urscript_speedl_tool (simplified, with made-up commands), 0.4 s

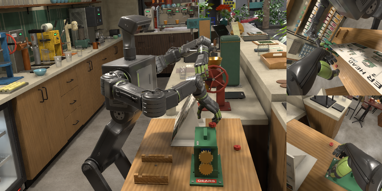R 269 568 1454, -19 92 34, 97 23 -9, 54, tips 15 12 124, 21 81 125, 4 81 125, -12 82 121, -24 89 107. L 304 446 1760, 17 97 -15, 50 5 87, 25, tips 15 -27 124, 21 -67 126, 3 -67 125, -13 -67 121, -27 -69 109. Base. Camera 767, -2 28 96, 100 7 0

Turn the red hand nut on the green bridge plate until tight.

right: speedl(in_tool([-0.149, -0.009, -0.045, 0.00, 0.00, 0.00]), a=5)
right: rq_move(112)
right: set_thumb([0.000, 0.000, 0.000])
right: set_index([0.000, 0.000, 0.000])
right: set_middle([0.000, 0.000, 0.000])
right: set_ring([0.001, -0.004, 0.000])
right: set_little([0.004, -0.003, 0.002])
left: speedl(in_tool([-0.001, 0.002, 0.001, 0.00, 0.00, 0.00]), a=5)
left: rq_move(188)
left: set_thumb([0.000, 0.000, 0.000])
left: set_index([0.000, 0.000, 0.000])
left: set_middle([0.000, 0.000, 0.000])
left: set_ring([0.000, 0.000, 0.000])
left: set_little([0.000, 0.000, 0.000])
set_base([0.001, 0.001, 0.004])
